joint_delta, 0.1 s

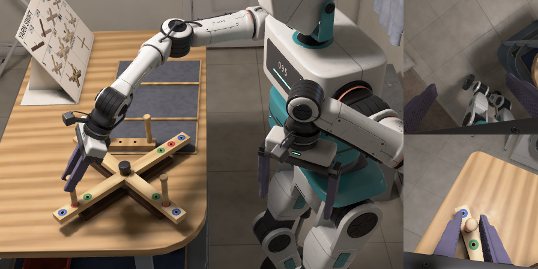R joints 96 0 -101 45 -103 66 -127, 724 -35 144, 53 -3 -85, -6 -100 0, 32. L joints 169 73 -132 111 -60 115 -102, 310 391 321, 0 0 -100, 67 -74 0, 128. Torso joints 380. Base. Camera 789 1193 1287, -25 -72 -65, -94 35 -3

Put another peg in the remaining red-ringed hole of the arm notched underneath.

R518500509496510517489500 B500500500
